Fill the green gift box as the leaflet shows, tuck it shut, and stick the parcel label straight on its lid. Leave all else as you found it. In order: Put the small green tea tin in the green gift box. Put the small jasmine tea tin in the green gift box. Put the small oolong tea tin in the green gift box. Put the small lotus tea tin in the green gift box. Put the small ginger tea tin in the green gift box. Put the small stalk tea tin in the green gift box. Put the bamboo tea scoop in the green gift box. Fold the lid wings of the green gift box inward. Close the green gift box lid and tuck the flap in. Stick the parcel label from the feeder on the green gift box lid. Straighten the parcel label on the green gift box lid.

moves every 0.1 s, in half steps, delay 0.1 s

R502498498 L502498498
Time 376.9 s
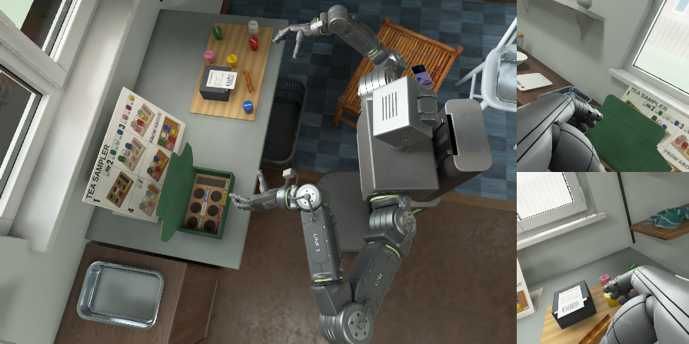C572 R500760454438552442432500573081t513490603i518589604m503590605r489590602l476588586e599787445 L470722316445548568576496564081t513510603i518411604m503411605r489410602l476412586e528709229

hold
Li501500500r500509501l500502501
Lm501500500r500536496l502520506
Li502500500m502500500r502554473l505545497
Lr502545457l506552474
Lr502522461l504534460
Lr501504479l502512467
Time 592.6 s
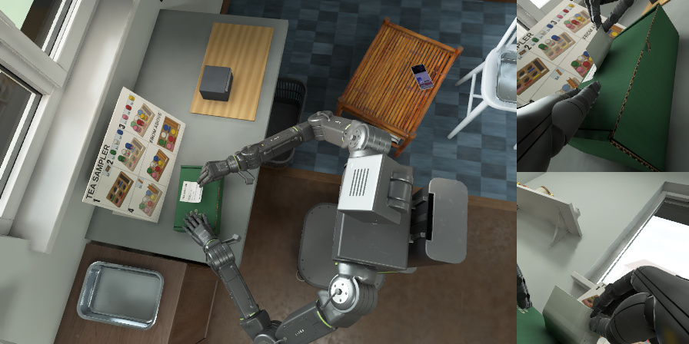C572 R421783336420550466454413480000t514537603i521545605m507545605r491536547l482535543e531791389 L422803296481597512566522428025t546413563i522380581m503370585r485378582l466397571e482775209

R490490501t501514494m498488493 Lr501500500
R492490499 Lr500499501
R494488499m499491495 Lm502508508
R496486502i497490496m502496498 Lm502508509r500501502
R494486501 Lm502509509
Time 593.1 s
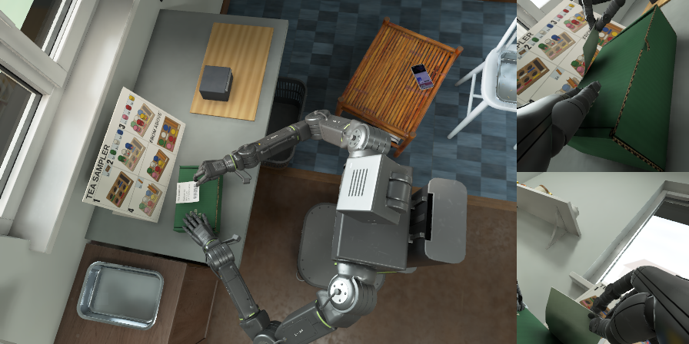C572 R419781336420550466454413480000t514536604i521545605m503543604r491536547l482535543e529789390 L422803295481597512566522428025t546413563i523380581m503370584r485376580l466397571e483775209

Rm501494497
Rt500515494i497491496m501492496 Lm503509509
hold
Lm503509509
Rt500515493m499491494
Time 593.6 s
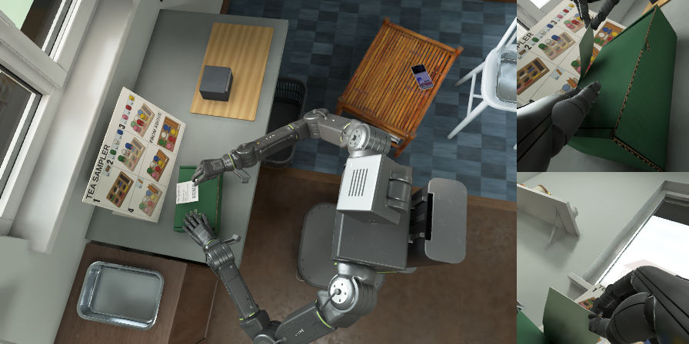C572 R418780336420550466454413480000t514536604i520545605m506544605r491536547l482535543e528789390 L422803296481597512566522428025t546413563i523380581m503370585r485378582l466397571e483775209

R502498500
R508496501494502499500 Lm503510510
R516494502490504501500m499492495
R524498503488506501500
R526502503490506501500
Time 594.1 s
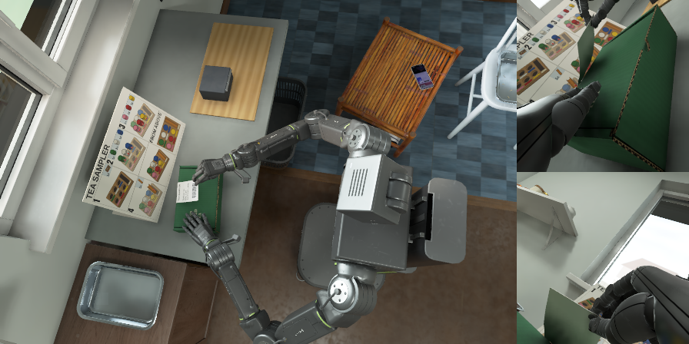C572 R419779336420548465454412484000t514536604i520545605m505544604r491536547l482535543e531791389 L422803296481597512566522428025t546413563i523380581m504371585r485378582l466397571e483775209

R526508503490504501500t500515493i497490495m500493496
R522510502492504501500
R516508502494502501500 Lm503510511
Li500501502m503511511
hold
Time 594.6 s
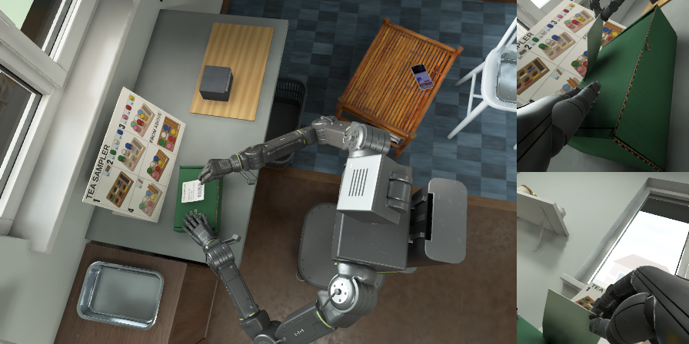C572 R424780337418546465454411491000t513536604i520545604m505544604r491536547l482535543e536796386 L422803295481597512566522428025t546413563i523380581m504370585r485378582l466397571e483775209

Lm503509509
Li500501501m503510510
Li500501502
R502502498496502500500t499515493 Li500501501
R504506498492506499500
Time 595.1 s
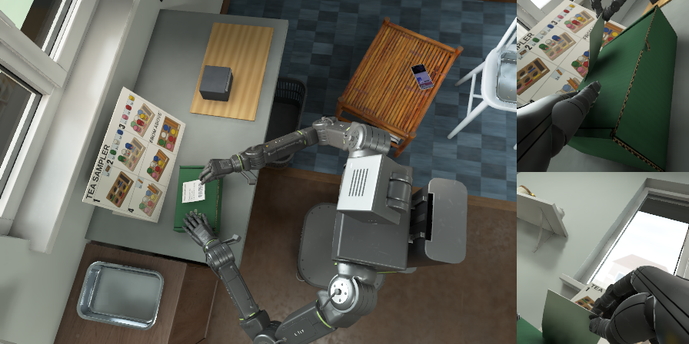C572 R424781337418545465454411492000t513536604i520545604m505544604r491536547l482535543e537796385 L422803296481597512566522428025t546413563i523380582m504371585r485378582l466397571e483775209

R510516499 Li500500499m503510509
R514524499 Li500500501
R514532499
R512532499 Li500501502m503511510
R510528501 Lm503511511
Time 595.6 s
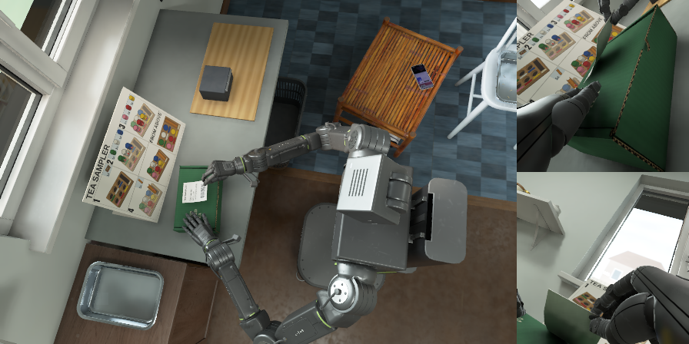C572 R426785337418545465454411496000t513536603i520544604m505544604r491536547l482535543e541800380 L422803296481597512566522428025t546413563i523379581m504371585r485378582l466397571e483775209

R508524501 Li500502502
R504516500 Li500503504m503512511
Lm503511511
Li500502501
Li500503502m503511511
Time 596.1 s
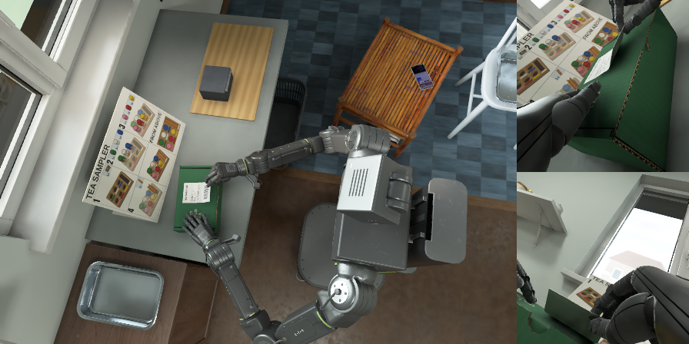C572 R427789337417545465454411496000t513536603i520544604m505544604r491536547l482535543e543801378 L422802296481597512566522428025t546413563i523380582m504371585r485378582l466397571e482775209

Li500502501
Rt498515494 L504504500i500501501
L504492502494498495500
L505476509496496496500i500500501
L503464526496494496500
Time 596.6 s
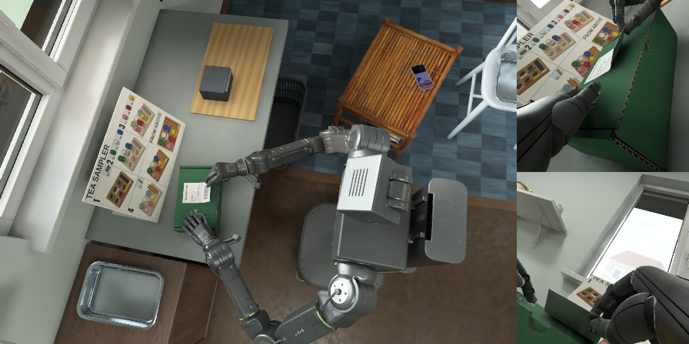C572 R427789337418545465454411496000t513536604i520544604m505544604r491536547l482535543e543801378 L422802296481598512567521428024t546413563i522381582m504372587r485378582l466397571e482775210

L503458547498494498500i500499499m502510508
L499468566m501506504
L496482578498498500500m498495495
L495496582m498492493
L496504580m498491493
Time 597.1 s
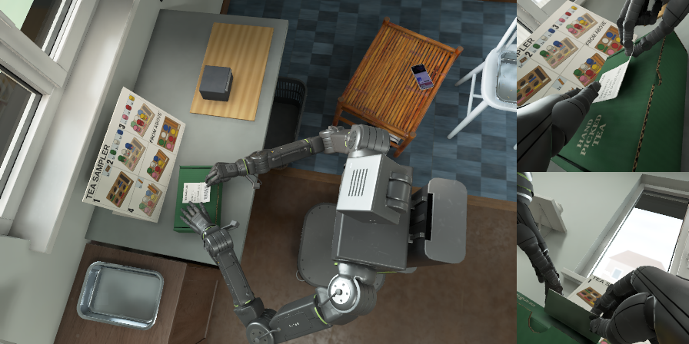C572 R427789337418545465454411496000t512536604i520544604m505544604r491536547l482535543e543801378 L421796308483598510569519430020t546413563i523380581m505380594r485378581l466396571e476775223

L498522560m499494494
L500540538m499495495
L502546516
L502538504
L502524500
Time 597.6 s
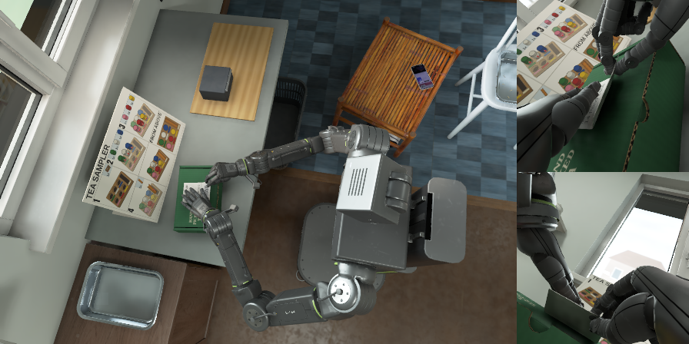C572 R427789337418545465454411496000t512536604i520544604m505544604r491536547l482535543e543801378 L420802318483598510569519430026t546413563i523379581m503370584r485378581l466397571e476778231

hold
Lr500501502
Lt501501500m501504505
Li500503504
Rt500512495i499494497m500494497 Lm501505506r500503503
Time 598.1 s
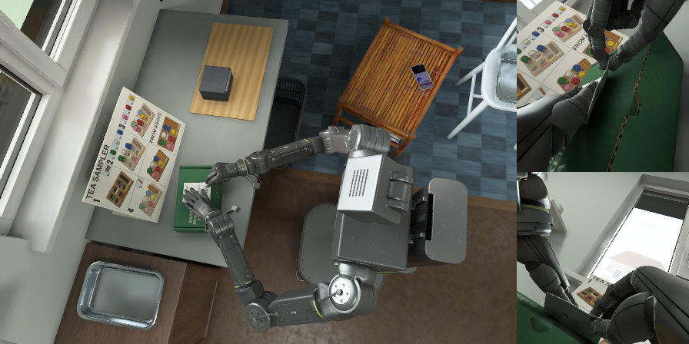C572 R427789337418545465454411495000t512536604i519543604m505545604r491536547l482535543e543801378 L421803318481597511569522431027t545412562i522377579m503368581r485376580l466397571e476779230

Rt500504498i500498499m500498499 Lt502501501i500504505m501506507r500504504
Rt500499500i500501500m500500499 Lt504501501m501506507
Rt500499500i500502500m500501500 Lm501507508r500503503
Rt500499500i500503500m500502500 Lt500500501m501508508
Rt500498500i500503500m500503500 Lt499500500m501508509
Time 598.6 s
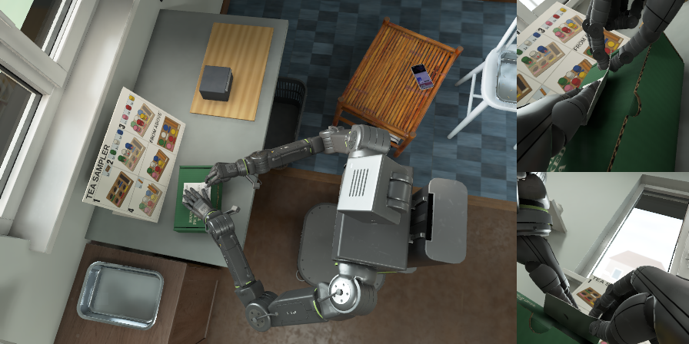C572 R427789337417545465454411496000t512533604i520544604m505546604r491536547l482535543e543801378 L420803318480597512569522431028t549414563i522378580m503369583r485378581l466397571e477779230

Rt500493500i500507501m500506500r500499501l500500501 Lt498499500i501504505r500503503
Rt500491500i500507501m500506500r501498503l501498502 Lt500500499m501507508
Rt501490500m500505501r500499505l500499503 Li501505505m501509509
Rt501493500i500503501r500499504l501498504 Lm502509510r500503504
R502500500t501495500l500500505 Lt499500500m502509510
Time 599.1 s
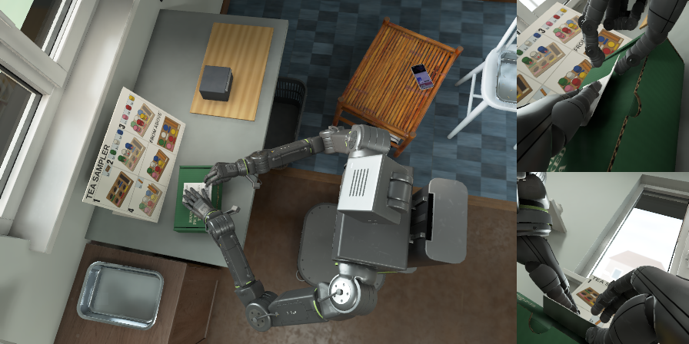C572 R427789337417545465454411496016t512524604i520552605m505553605r492534550l482533545e543801378 L420803318480597512569522431027t548413562i522379581m503370583r485378581l466397571e477779230

R514498503r500500502 Lt499499500
R530494505t500499500 Lm502510510
R551484511r500500502 Lm501510510
R567470517t501500500 Li499504505
R570458527r500500502 Li497504505m498510510r499502502
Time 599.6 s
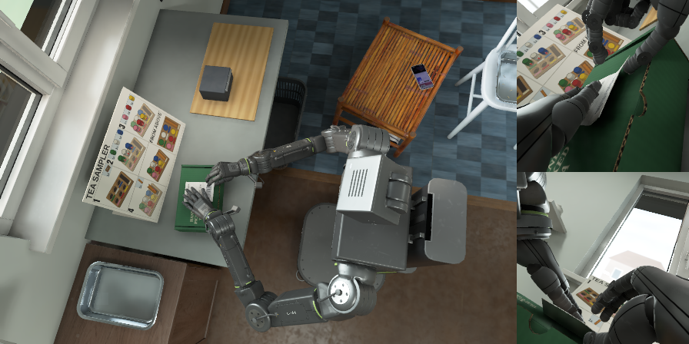C572 R432788338417545466454411496020t512520605i520553605m505553605r491534554l482533549e548801381 L421803319480597513568523430025t547413562i525380581m509370584r486379583l466397571e477779230

R567452535t501504499 Lm495510510
R560452544t500503499 Li496504504m493510510r499501501
R553456550t500503499 L499514494m492510510
R549458551 L507512493m492510510
R549458551t500502500 L519510492m491510510r500501500e498498496
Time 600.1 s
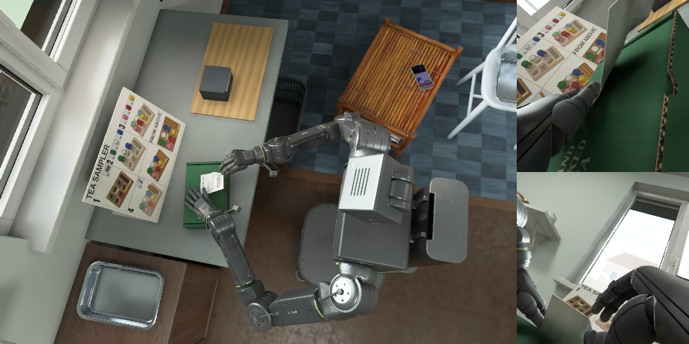C572 R446778347417545465454411496017t513524604i520553605m505553605r491534555l482533549e560794393 L421803319480597512567523430025t547413562i522380582m509371585r485379583l466397571e477779230

R549458547 L533508491m493510511
R550458545 L543508490m493511511r501501501
R544462539t499501500 L547508491m496512511r501502502
R537468532 L549508493i501504504m498510510
R522482518500500502500t499500501 L549508495i502504504m499511511
